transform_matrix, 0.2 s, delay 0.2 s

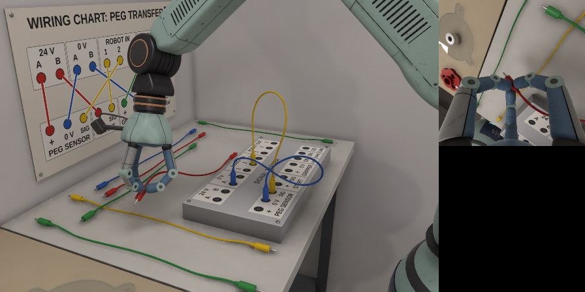R 512 32 87, 1 30 -95, -12 -95 -30, 8, tips 0 -10 130, 12 5 132, -12 5 132. Base. Camera 139 612 436, 33 -87 -36, -94 -35 -1
matrix: 0.993 -0.120 0.010 0.512 -0.117 -0.946 0.303 0.032 -0.027 -0.302 -0.953 0.087; gripper: 0.008; thumb: 0.000 -0.010 0.130; index: 0.012 0.005 0.132; middle: -0.012 0.005 0.132
base: 0.000 0.000 0.000

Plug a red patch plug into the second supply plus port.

matrix: 0.983 -0.164 -0.086 0.481 -0.180 -0.957 -0.228 -0.001 -0.045 0.240 -0.970 0.104; gripper: 0.000; thumb: 0.000 -0.010 0.131; index: 0.002 0.003 0.126; middle: -0.003 0.004 0.126
